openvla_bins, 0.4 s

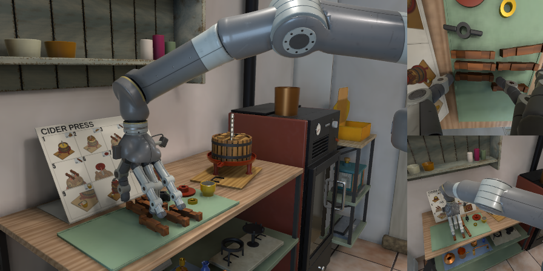R -166 165 856, 0 98 19, 73 13 -67, 95, tips 0 -61 176, 30 124 157, 0 58 178, -30 125 157. Camera 381, 0 -98 -20

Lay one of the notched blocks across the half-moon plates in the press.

128 134 129 128 128 128 147 128 128 128 128 128 128 128 125 128 128 127 129
